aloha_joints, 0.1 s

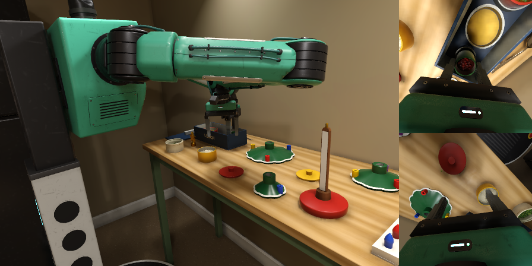R joints 80 45 -94 126 -102 85 -141, 443 -159 134, 0 1 -100, -67 74 0, 96. L joints 90 7 -112 75 96 -69 -6, 630 -26 76, 0 1 -100, 95 30 0, 50. Torso joints 689. Base. Camera -183 -828 393, 59 77 -27, 78 -63 -9
[1.568, 0.127, -1.958, 1.305, 1.672, -1.202, -0.105, 0.45, 1.399, 0.793, -1.634, 2.198, -1.787, 1.484, -2.463, 0.88, 0.689, 0.000, 0.000, 0.000]

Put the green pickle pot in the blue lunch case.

[1.539, 0.119, -1.970, 1.287, 1.652, -1.179, -0.106, 0.42, 1.397, 0.794, -1.627, 2.200, -1.784, 1.490, -2.463, 0.88, 0.687, 0.000, 0.000, 0.000]
